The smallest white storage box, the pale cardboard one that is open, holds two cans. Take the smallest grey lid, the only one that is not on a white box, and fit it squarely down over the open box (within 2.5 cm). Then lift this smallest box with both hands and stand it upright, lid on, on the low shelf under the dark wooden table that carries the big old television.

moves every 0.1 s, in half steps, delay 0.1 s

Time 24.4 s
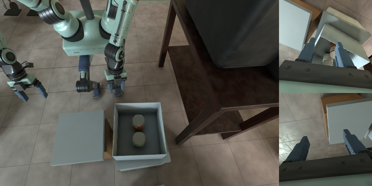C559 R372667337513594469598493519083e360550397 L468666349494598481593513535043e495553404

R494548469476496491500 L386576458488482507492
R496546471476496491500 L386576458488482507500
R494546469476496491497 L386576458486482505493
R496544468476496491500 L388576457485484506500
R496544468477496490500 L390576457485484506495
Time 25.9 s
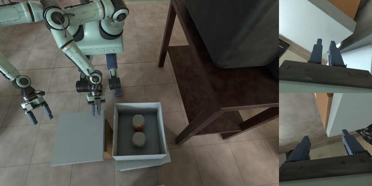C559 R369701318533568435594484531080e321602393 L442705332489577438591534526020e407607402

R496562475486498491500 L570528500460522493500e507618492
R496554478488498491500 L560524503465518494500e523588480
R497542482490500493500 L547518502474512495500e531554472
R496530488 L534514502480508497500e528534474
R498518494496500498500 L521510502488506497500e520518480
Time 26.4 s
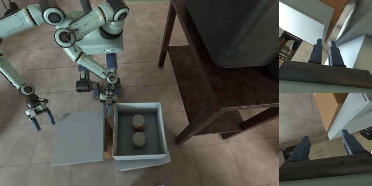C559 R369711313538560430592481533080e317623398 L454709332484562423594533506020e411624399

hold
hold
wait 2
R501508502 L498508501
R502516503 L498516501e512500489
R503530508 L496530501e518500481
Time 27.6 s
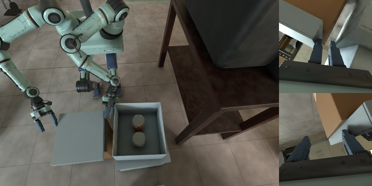C559 R370720315538560429592481533079e317632400 L454717333483560421595532504020e415627394

R523506508 L475506494
R528502507 L474500492500502503503
R528496507500496497500 L475496494
R525488506 L475486494
R525468506 L477468492
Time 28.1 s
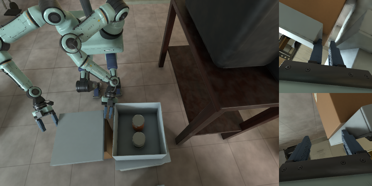C559 R370720316535560428593483531077e318630399 L453718333485560421595531506020e416625394

R526446505 L478444494
R526420505 L480418493e485428506
R526398505 L480396493e484412512
R525382504 L480380493
R526374505e500424497 L480372493e490388520
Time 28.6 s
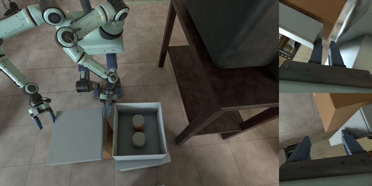C559 R370706316535560428594483531077e317614397 L453704332486560422595530506020e414611395

R531374504e506382505 L484372495499504506500e498386524
R536378505 L490376493e504390525
R554390502 L508392491e517406512
R576412501 L530412487e535428494
R605440496502494496500 L560440483498506504500e550462467
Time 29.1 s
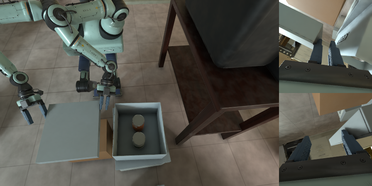C559 R373683315535560428594483531077e321591397 L455680332485561422595531506020e416590397

R629462495502496496500 L583462477e569486445
R648476494500496497500 L604478475e584506432
R655484493 L612486473496506505500e597516427
R659486495499496498500 L616492475496508508500e603524427
R662486499499496498500 L619494478e608528434
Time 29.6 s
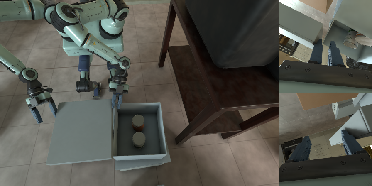C559 R395676313534559427594483529077e336585383 L477674329484560422595531505019e433590384

R663486507499496498500 L619496485495506506500e614532442
R662488516498496501500 L618498494495506506500e616530451
R662492529 L618500504495506506500e619534458
R663492537499496498500 L618500514495508506500e620538467
R661494544499496498500 L617502519e619538475
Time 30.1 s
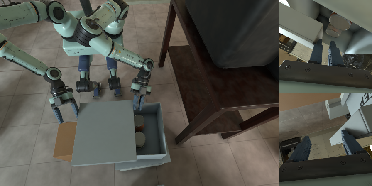C559 R422674313531559425595485527077e355588371 L505673328482559421595532502019e457597374

R660494547499496498500 L615504523496508508500e622542483
R652496546 L608506521e617538492
R642498543499494498500 L599510518496506508500e609542498
R622500536499494498500 L578510514
R602502529499494498500 L558512507
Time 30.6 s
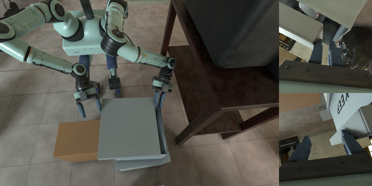C559 R448674320529558424596487526077e374595363 L532674333479557421594534499019e481606372

R576502521 L531508502496504505500
R556502515 L512508496
hold
L487502492498504507500
hold
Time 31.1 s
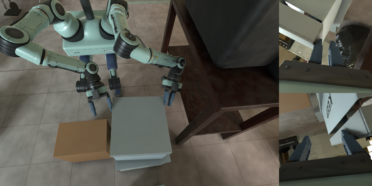C559 R457676322528558423596488525077e381597362 L541676335479556420594534499019e488608373

hold
hold
R524500509500494497500 L480506490
R524504512 L480512490498506507500
R525508514499496498500 L482518489
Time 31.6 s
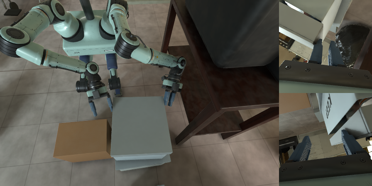C559 R458676322527558423596488525077e382598362 L541677335478556420594535498019e488609373

R524510515 L480522487498508507500
R520508510 L478518487
R518508504 L474516485
R517508502502494496500 L472510486
R517512502505494494500e496516498 L472508486501504502500
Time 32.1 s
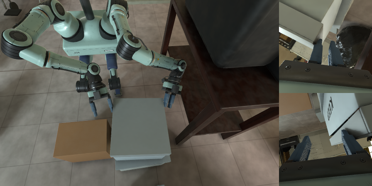C559 R457679322526557422596489524077e383600362 L541680334476556420594535496019e490611373

R519516506507492492500e493520498 L476508488503504500500
R522522509507492490500 L477510490504504499500
R524528509506492491500 L480516493506504501500
R526530511506492491500 L481522494
R526530511 L479528496e492522499
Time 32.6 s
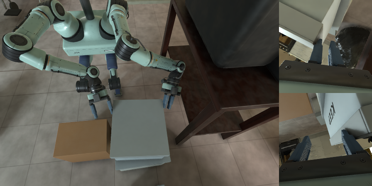C559 R457684322528559425596485524077e381604361 L540682333478559422595532498019e488612373

R524528512 L479532496
R523526510 L478530494
R523520508 L478526491
R523512508 L478518491
hold
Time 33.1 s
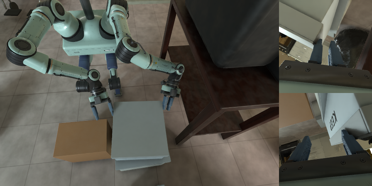C559 R457690322529560425596484524077e381608361 L540688334478560423595532498020e489616373

hold
R509500506502496499500 L492502496500502503500
R496500501500500500500 L503500498500500500500
R490502500 L510502497
R488504497 L514504489499502498510
R487514492497498500500 L517514470496504495500
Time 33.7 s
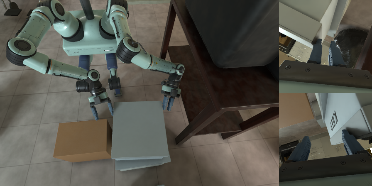C559 R456690322529559425596484524080e381608361 L542688333478559423595532498022e490616374

R489522486494498499500 L519526446494508492515e518534507
R493534480493496498500 L518538421492510489500e524548509
R496540478493496498503 L516546405490512487511e531558514
R498544477492496499500 L517548400488514487500e541562522
R499542476492496499500 L517548397488514487508
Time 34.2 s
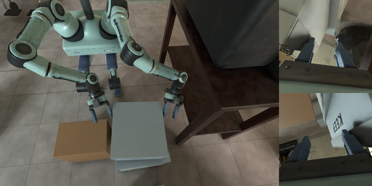C559 R454695319531556423595483526083e380614361 L545694320477557421596526490053e495625376

R500540477492498499500 L515546404488512487500
R506534481493498498500e502542503 L507540417490510487500
R513524488 L494528442
R522514493 L482514466496504495500
R532506496 L469506486
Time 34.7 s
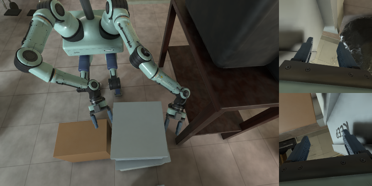C559 R455703315533552421595484528083e381622361 L547702303474554420597517480061e504635382

R539502498 L464502495499500498500
R536500498 L464500499
R539498498 L459500498
R538496497 L460498497500506503504
R536492498 L462494496500508503500
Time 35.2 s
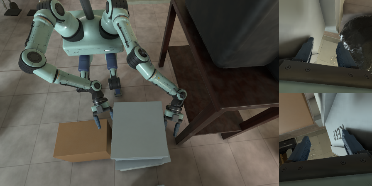C559 R458703315532552421595484528079e384623361 L544702302478554419598515484057e499633379

R535482496 L462486496
R533472498500498500500 L462476496
R533462498 L462466496
R534456499 L462462493e479480488
R536456501 L462466493
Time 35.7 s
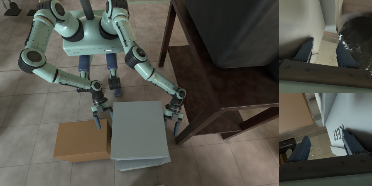C559 R458702315531554422595486528079e384620361 L544700303480555419598514485058e497630377

R536462498 L461474492
L461480492
R534474499 L461486492
hold
hold
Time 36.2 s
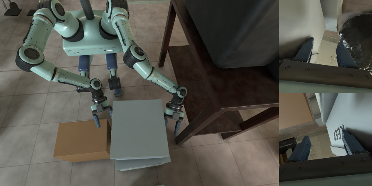C559 R458699315531554422595486527079e384618361 L544697303480555419598514485058e496628377

hold
R535478496497494492500 L462490499496508505500
R532476493497492492500 L461490504496504505500
R530474487497486492500 L459488516496498505500
R528474484497480492500 L456486525496492505500
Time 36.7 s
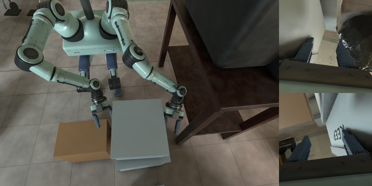C559 R458698314533554423594486530079e383617361 L544696305482555419598514488058e494627376

R528474477495472494500 L454486539495486506500
R527472472495464494500e470488503 L450486550495478506500e424462479
R527472470498458494500e465492504 L444488562495472506500e413460481
R532474469498454494500e464498505 L440488570496468505500e408456484
R536476471498452494500e468508504 L437488573496466505500e407456490
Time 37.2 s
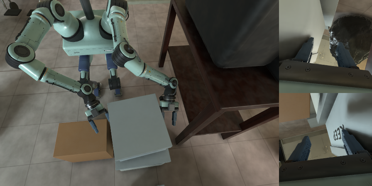C559 R456697307550554432585486551079e374614361 L542695317502555416598514511058e480620372

R541478474497450492500e474522505 L433490573496466505500e408458494
R545480476500450493500e481534504 L427492570496466505500
R550482480500450493500 L426494568496464505500
R554484485501450494500 L423494563496464505500
R557486490500452493500 L423494561495466504500
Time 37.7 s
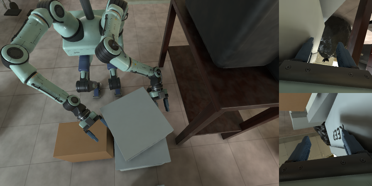C559 R457696299569554452564486576079e367620363 L536694336529555421590513542058e464612371

R564488499500454493500 L426494558494468505500e418474514
R572490513501458492500 L438494557494472505500
R585490533502464493500 L459494558495478504500
R597490552502470493500 L479494558495484504500
R610490573502476493500 L507494562495492504500e510512497
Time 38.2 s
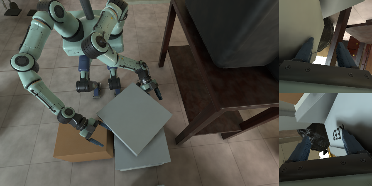C559 R464696297579554471542486589079e371632364 L531695353549555432576513564058e453609373

R620490590 L528494564492498503500e538528491
R628490607501488492500 L549494568e566542488
R632490616 L563494570e586556491
R634490625 L571496571
R632490626 L575498573
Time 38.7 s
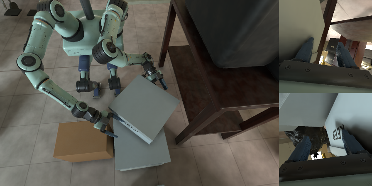C559 R482696312581554475537487592079e379629362 L545695372552554434572513568058e468619371

R632490629 L575496573
R631490627505496494500 L575496573e612564523
R629490628 L577496575e611562531
R629490628 L578498574e610558540
R629490628 L578498574e612552549
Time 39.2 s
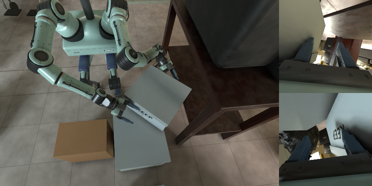C559 R502697331581553476537486592079e396621362 L565695391552555434572514568058e492632376

R627490629 L579496575e609546555
R626490628 L579496575e605542563
R625488629 L579496575e601538571
R623488627 L579498575e595534576
R623490627 L580500573e591528581
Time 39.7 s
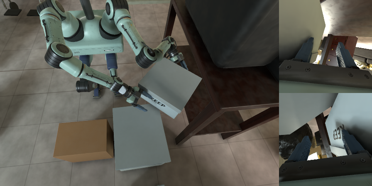C559 R522697351581554476537486592079e418617368 L584696411551555434572514568058e515641390

R621494621504498495500 L582502566494510502500e584524585
R621500617 L583506557e576520588
R616504608504500495500 L583512547494512502500e567520589
R613510600504502495500 L583520537494514502500
R610516593504504495500 L584526525494516502500
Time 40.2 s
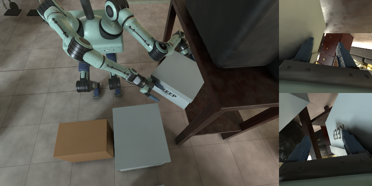C559 R541700368580554475538486591079e438619380 L605699428550555433573514566058e531646410

R605520586504506495500 L582530516494518502500
R595524576 L574532505494518502500
R586526568502504493500 L562534499494516502500
R572528556502504493500 L545536494494514502500
R560530550 L532538489494514502500
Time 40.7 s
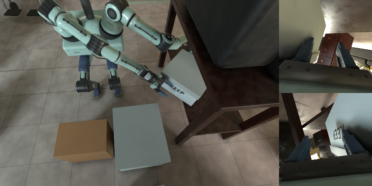C559 R557708378579554471543486589079e451630398 L623706434547555430577514562058e541648431

R546528541 L515538484
R534526535 L502536479
R525520526 L491530474
R521514524 L485522474
R517510522 L482516473
